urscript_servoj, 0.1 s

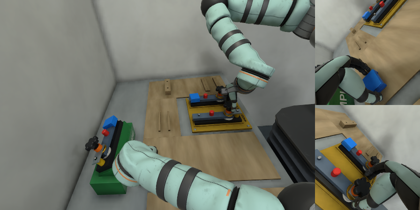R joints 105 47 -106 136 131 -118 -122, 313 -188 84, 0 0 -100, 0 -100 0, 57, tips 12 4 104, 20 74 105, 6 74 105. L joints 77 22 -58 42 124 -78 -47, 607 29 22, 1 0 -100, 2 100 0, 53, tips 13 -6 105, 20 -72 105, 5 -72 105. Torso joints 222. Base. Camera 533 331 501, 9 -79 -60, -99 -2 -11
servoj([1.8271, 0.8151, -1.8431, 2.3691, 2.2902, -2.0679, -2.1210]) # right
rq_move(73) # right
set_thumb([0.012, 0.004, 0.104]) # right
set_index([0.020, 0.074, 0.105]) # right
set_middle([0.006, 0.074, 0.105]) # right
servoj([1.3400, 0.3880, -1.0113, 0.7366, 2.1685, -1.3588, -0.8125]) # left
rq_move(86) # left
set_thumb([0.013, -0.006, 0.105]) # left
set_index([0.020, -0.072, 0.105]) # left
set_middle([0.005, -0.072, 0.105]) # left
set_torso([0.222])
set_base([0.000, 0.000, 0.0000])

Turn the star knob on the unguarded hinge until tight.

servoj([1.8288, 0.8177, -1.8429, 2.3686, 2.2952, -2.0650, -2.1191]) # right
rq_move(87) # right
set_thumb([0.012, 0.007, 0.104]) # right
set_index([0.020, 0.070, 0.105]) # right
set_middle([0.006, 0.071, 0.105]) # right
servoj([1.3399, 0.3885, -1.0116, 0.7382, 2.1680, -1.3584, -0.8116]) # left
rq_move(84) # left
set_thumb([0.012, -0.006, 0.104]) # left
set_base([0.000, 0.000, -0.0002])
